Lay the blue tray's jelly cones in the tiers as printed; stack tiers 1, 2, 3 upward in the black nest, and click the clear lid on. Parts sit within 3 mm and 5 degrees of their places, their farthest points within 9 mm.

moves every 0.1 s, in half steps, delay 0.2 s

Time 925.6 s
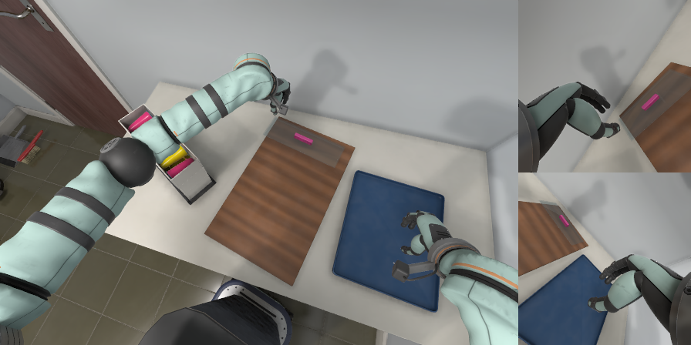C565 R574628268499600500535500594038t513514605i518564605m503565606e585610176 L514633361500600500444500417030t513482604i518439605m503439605e443593297

B503473493
B502485496
hold
hold
hold
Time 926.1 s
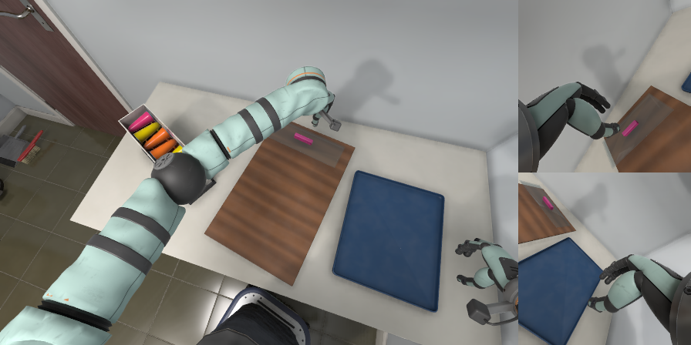C565 R591628257499600500537500593038t513514605i518564605m503565606e596610168 L534633352500600501442500419030t513482604i518439605m503439605e457593292

hold
hold
hold
hold
hold
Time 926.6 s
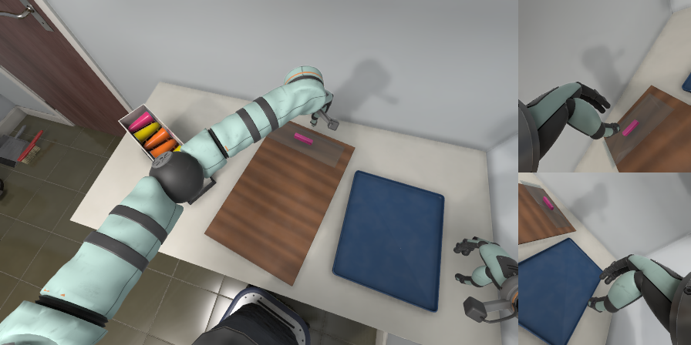C565 R590628258500600500537500593038t513514605i518564605m503565606e596610168 L533633353500600500442500419030t513482604i518439605m503439605e457593292

hold
R497500500 L496500498
R499512498e510500499 L497512497e509522498
R499528498e519504497 L500528497e509546498
R500540500e520516499 L500542497e507560502
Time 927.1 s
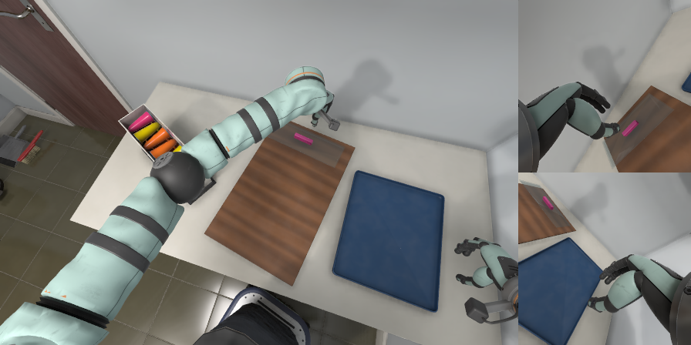C565 R590629258500600500537500593038t513514605i518564605m503565606e596610168 L533633353500600500442500419030t513482604i518439605m503439605e457595292

R500548500498500501500e517522499 L500550500498500501500e507564502
R499546498e516526500 L497550500e505562503
R497538500e514528501 L496540498e502558506
R496532498e514526504 L496532498e501554507
R497536497e514528504 L497534497e501556507
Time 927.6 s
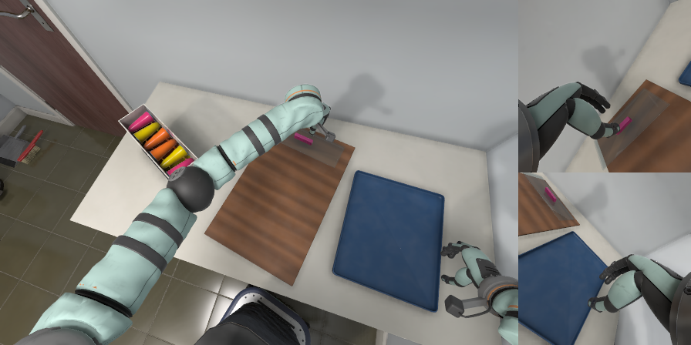C565 R590642258499600499537501593038t513514605i518564605m503565606e601617167 L533647353499600499442499419030t513482604i518439605m503439605e458612293

R499538498e514530504 L497538497e504558507
R499536498e514528504 L499536498e504556507
R499532498e517524504 L499532498e504556507
R499530498e517522504 L499528498e504558507
R496522498502500499500e518518506 L497520497502500499500e505556509
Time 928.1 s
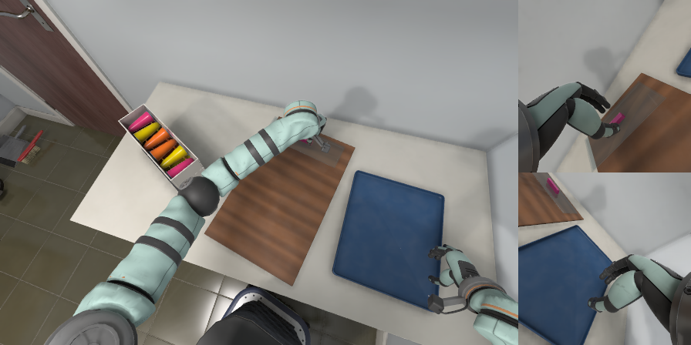C565 R590653258499600499537501593038t513514605i518564605m503565606e605624167 L533658353499600499442499419030t513482604i518439605m503439605e457628295

Re514502504 L497504497e505538506
R497494497 L497494497e506512500
L497492497
R497498497
hold
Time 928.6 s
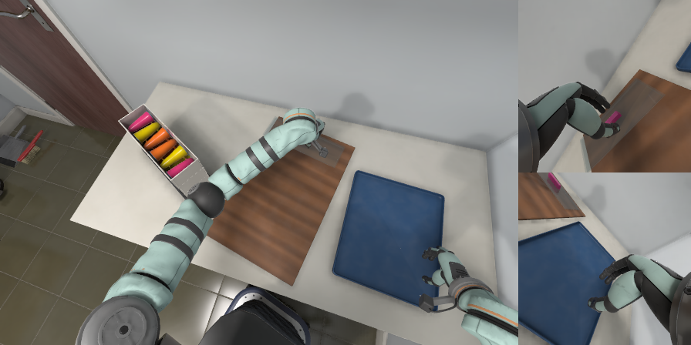C565 R590656258500600500537500593038t513514605i518564605m503565606e609624167 L533661353500600500442500419030t513482604i518439605m503439605e458637296

hold
L498504504
L495508510500498500500
L492518525500496500500
L491530542502496499500
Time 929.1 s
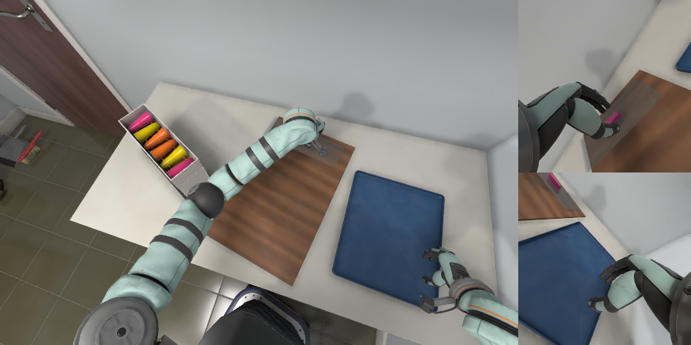C565 R590657258500600500537500593038t513514605i518564605m503565606e609625167 L533662353500600500442500418030t513482604i518439605m503439605e458637296

L487538550502494499500
L487540553500494500500
L489530543500494500500
L492518528
L495510512
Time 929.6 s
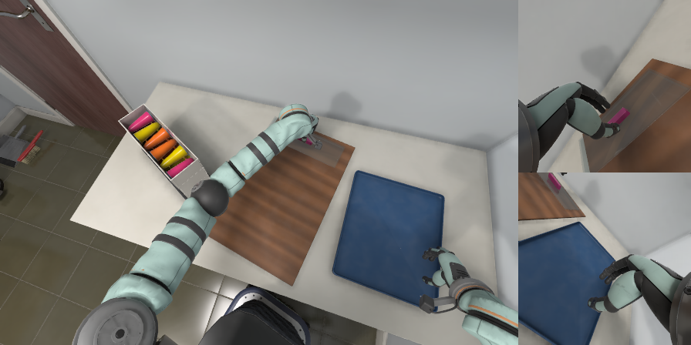C565 R590657258500600500537500593038t513514605i518564605m503565606e609625167 L531672366500600499446499416030t513482604i518439605m503439605e463632297

L495502504
hold
hold
hold
hold
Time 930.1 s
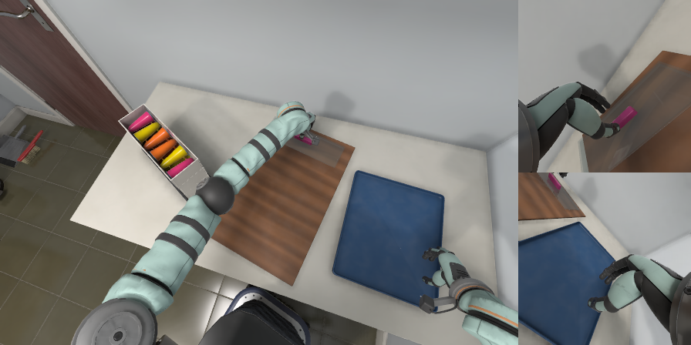C565 R590657258500600500537500593038t513514605i518564605m503565606e608625167 L530674369500600500447500415030t513482604i518439605m503439605e465630297

hold
L496498495
hold
L496496495
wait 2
E503499
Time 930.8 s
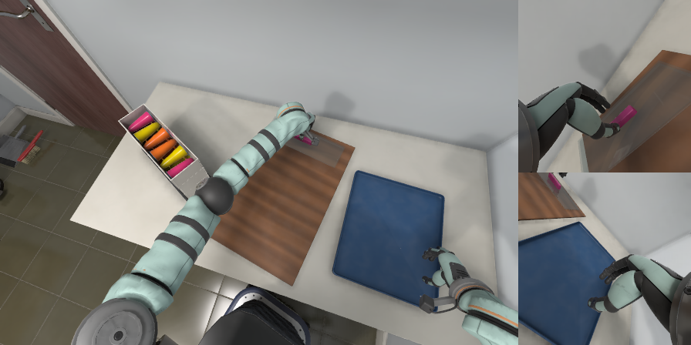C565 R590657258500600500537500593038t513514605i518564605m503565606e608625167 L530674369500600500447500415030t513482604i518439605m503439605e464631297

E520496
E549490
E583482
E611476
E627473
E629473
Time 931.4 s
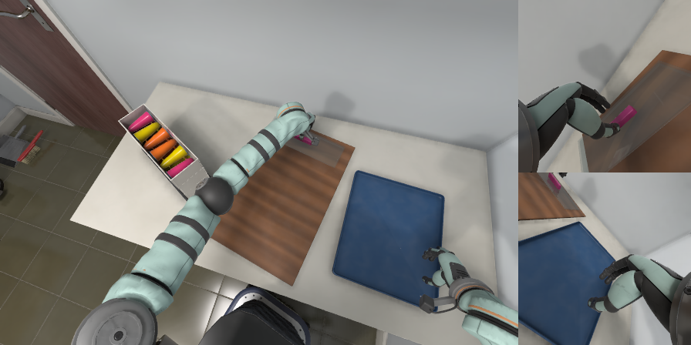C565 R590657258500600500537500593038t513514605i518564605m503565606e608625167 L530674369500600500447500415030t513482604i518439605m503439605e464631297

E615476
E587481
E552489
hold
hold
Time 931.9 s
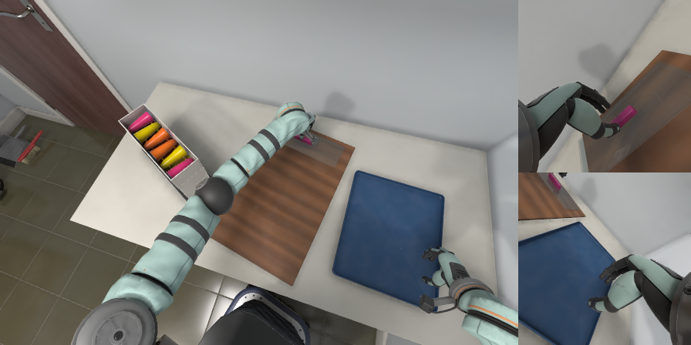C565 R590657258500600500537500593038t513514605i518564605m503565606e608625167 L530674369500600500447500415030t513482604i518439605m503439605e464631297

hold
hold
hold
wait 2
Le499488504
Le494480509
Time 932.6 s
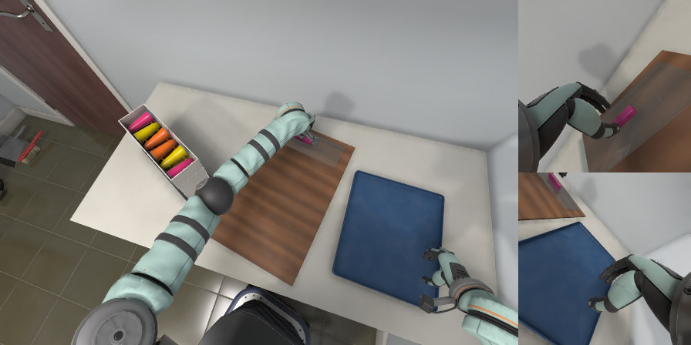C565 R590657258500600500537500593038t513514605i518564605m503565606e608625167 L530674369500600500447500415030t513482604i518439605m503439605e464631297

Le494476511
Le496476511
hold
hold
hold
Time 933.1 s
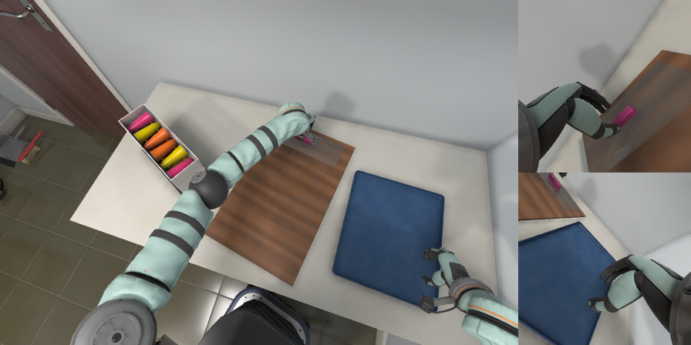C565 R590657258500600500537500593038t513514605i518564605m503565606e609625167 L530674369500600500447500415030t513482604i518439605m503439605e462626300

L496500497500498500500t500495500i500505500m500505500
L496504497
L496510497i500505500m500505500
L499514496t500499500i500502500m500501500
L499518496t501491498i500507498m500503499
L496522497t500499500i500501500m500501500
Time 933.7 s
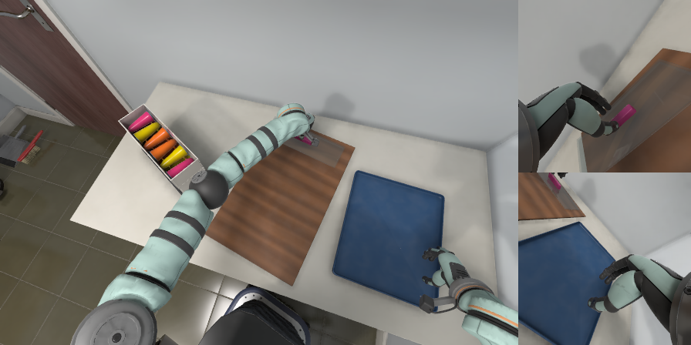C565 R590657258500600500537500593038t513514605i518564605m503565606e609625167 L530676369500600500448500415021t513478604i518444605m503444605e462627299

L496516497t501491498i500507498m500504499
L496510497t499502501i500497501m500500501
L497504495
L497502495t499504501i500496501
hold
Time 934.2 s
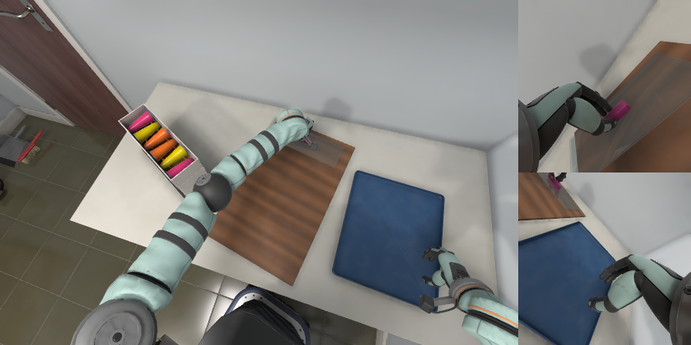C565 R590657258500600500537500593038t513514605i518564605m503565606e609625167 L530681369500600500448500415014t513473604i518448605m503446605e464628298

Lt500501500
Li500501500
Li500501500
Lt500498500i500503500m500504500
L496498497t500496500i500505500m500506500
L496500497t500496500i500505500
L499500496t500496500i500506500m500501499
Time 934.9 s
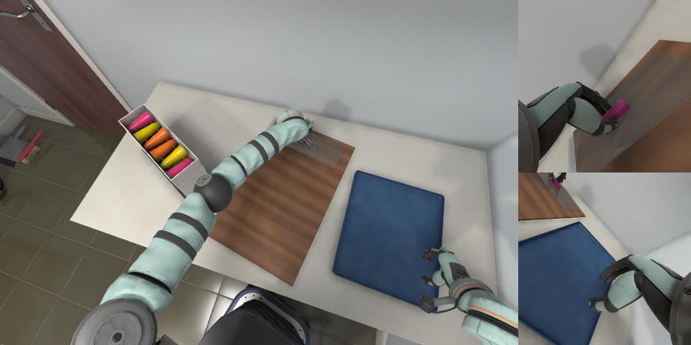C565 R590657258500600500537500593038t513514605i518564605m503565606e609625167 L530682369500600500448500415016t513475604i518447605m503447606e464628298

Lt500501500i500506500
Lt501491497i500506497m500504498
Lt502481493i499512494m500508497
Lt504476491i499514493m500509497
hold
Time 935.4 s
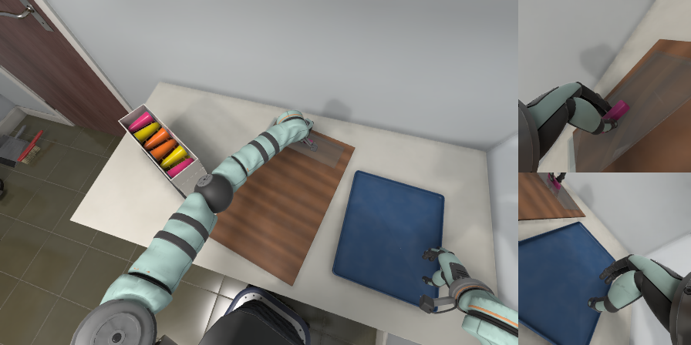C565 R590657258500600500537500593038t513514605i518564605m503565606e609625167 L530682369500600500448500415010t512474604i518451606m503450605e464628298

Lm501508497
Lt504478491
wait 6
L496492497
L496486497
L496472497e495486505
L497458495e492480509
